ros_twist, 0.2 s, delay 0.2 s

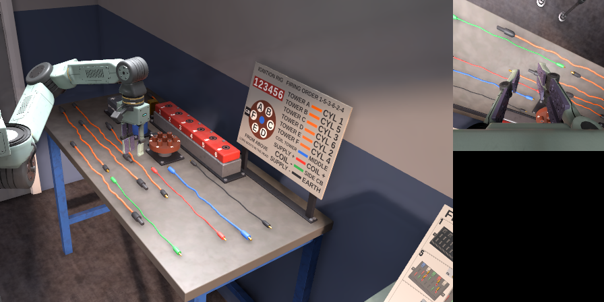R 577 -12 187, -3 -6 -100, -47 88 -4, 33. Base. Camera 130 -1200 909, 48 72 -50, 85 -52 7

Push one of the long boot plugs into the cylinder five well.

twist: {linear: {x: 0.048, y: 0.278, z: -0.050}, angular: {x: 0.10, y: 0.01, z: 0.65}}
gripper: {position: 0.029}
cmd_vel: {linear: {x: 0.000, y: 0.000}, angular: {z: 0.00}}
